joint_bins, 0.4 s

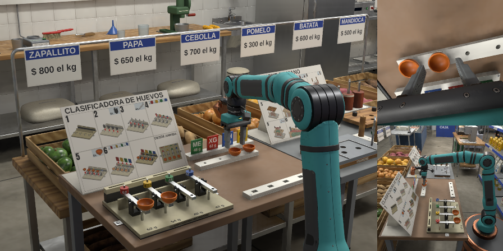R joints 9 9 94 0 77 -16, 739 -100 69, 0 1 -100, -14 99 1, 62. Camera -841 872 767, 85 -42 -32, -44 -90 0

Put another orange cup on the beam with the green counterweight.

128 129 127 128 128 128 143
